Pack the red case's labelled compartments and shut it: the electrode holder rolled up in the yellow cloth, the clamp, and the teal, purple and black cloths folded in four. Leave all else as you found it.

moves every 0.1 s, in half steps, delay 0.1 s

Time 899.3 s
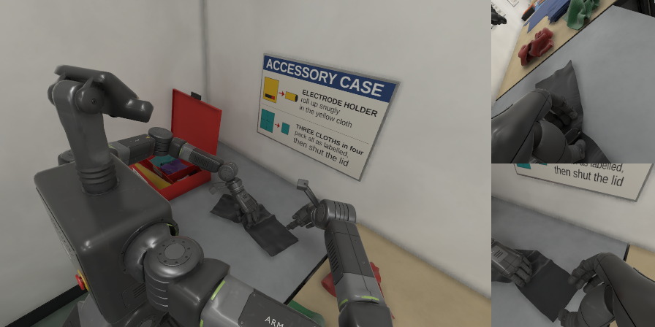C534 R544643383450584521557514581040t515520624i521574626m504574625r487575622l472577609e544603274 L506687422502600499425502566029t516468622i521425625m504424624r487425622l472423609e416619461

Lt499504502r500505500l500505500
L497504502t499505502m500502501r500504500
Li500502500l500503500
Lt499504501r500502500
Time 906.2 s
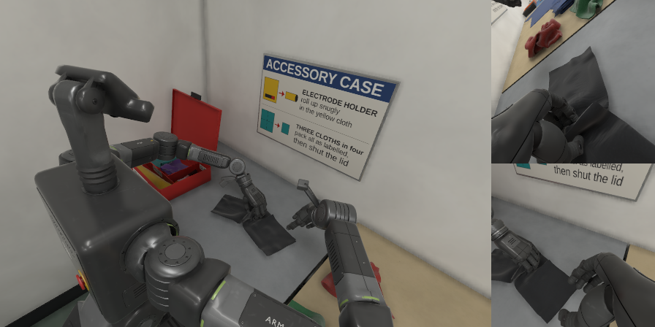C534 R544643383450584521557514581040t515520624i521574626m504574625r487575622l472577609e544603274 L514687433501600500425501566017t516463621i521433624m504430624r487430622l472428609e422622458

Lt500503502i500502500r500505500l500505500
L498502501t499506503i500500501m500501501r500504500l500504500
Lt499506502r500503500l500503500
Lm500501501r500503500l500503500
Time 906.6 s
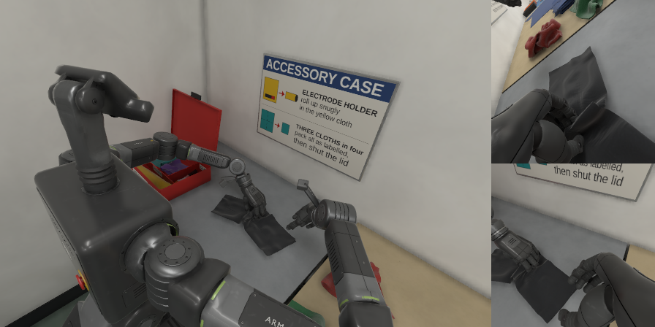C534 R544643382450584521557514581040t515520624i521574626m504574625r487575622l472577609e544603274 L514687433501600499425501566018t516467623i521435624m504432624r487435622l472433609e422622458

Lt500504501r500501500l500501500
Lt500505501i500497501m500499501r500497500l500496500
L497502502t500507501i500495501m500497501r500493500l500492500
Lt500508501i500494501r500493500
Lt500507501i500494501m500496501
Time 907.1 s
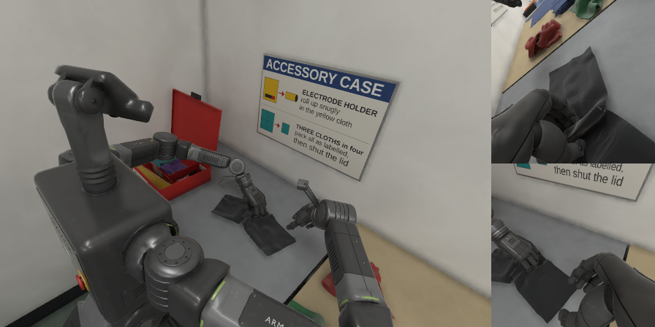C534 R544643383450584521557514581040t515520624i521574626m504574625r487575622l472577609e544603274 L514687433501600500425501566026t515473624i521433625m504432625r487431622l472428609e422622458

L497502499t500506500i500494500m500496500
Lt500505500
Lt500502500i500498500m500499500r500502500l500501500
L497500499t500495500i500502500m500501500r500506500l500506500
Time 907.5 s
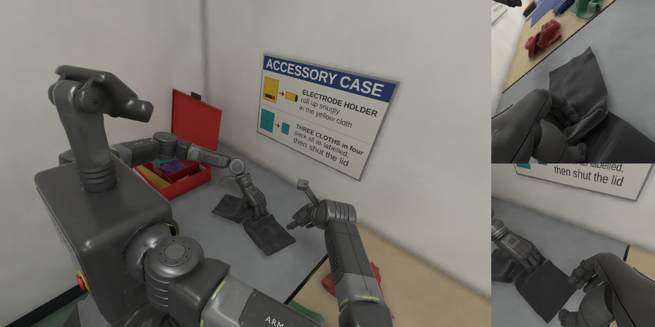C534 R544643383450584521557514581040t515520624i521574626m504574625r487575622l472577609e544603274 L514687433501600500425501566033t515477624i521429625m504429625r487429622l472427609e422622458

Lt501487498i500506500m500503500
Lt502479495i500510498m500505499
L498502501t502480494i499511498m500506499
Li499509498m500505499r500503500l500502500
